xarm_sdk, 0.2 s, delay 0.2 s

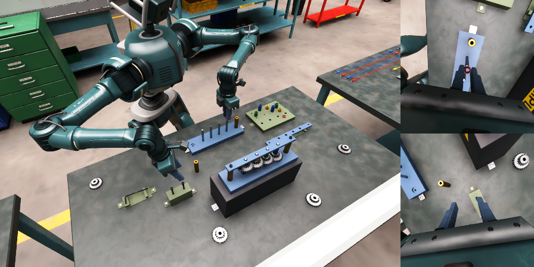R 389 -353 129, 24 23 -94, 71 -71 0, 46. L 398 0 125, 0 2 -100, 85 -52 -1, 16. Base. Camera 722 -667 779, -41 56 -72, 84 54 -6
right.set_servo_cartesian([389.0, -353.0, 128.9, 179.9, -19.5, 45.0])
right.set_gripper_position(356)
left.set_servo_cartesian([398.1, -0.3, 125.0, -179.6, -0.8, 58.5])
left.set_gripper_position(121)
base.move(0.0, 0.0, 0.0)

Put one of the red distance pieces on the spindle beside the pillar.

right.set_servo_cartesian([388.9, -353.1, 128.8, 179.9, -19.5, 45.0])
left.set_servo_cartesian([398.2, 0.1, 117.8, -179.6, -0.8, 58.5])
left.set_gripper_position(0)
base.move(-0.1, 0.1, 0.0)
